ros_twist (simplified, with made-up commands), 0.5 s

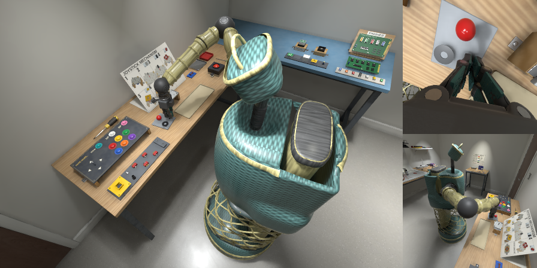R 599 -221 42, 0 1 -100, 8 -100 -1, 7. Base. Camera 28 513 980, 27 -55 -79, -93 -37 -5

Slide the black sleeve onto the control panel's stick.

twist: {linear: {x: 0.000, y: -0.001, z: 0.015}, angular: {x: 0.00, y: 0.00, z: 0.00}}
gripper: {position: 0.000}
cmd_vel: {linear: {x: 0.000, y: 0.000}, angular: {z: 0.000}}
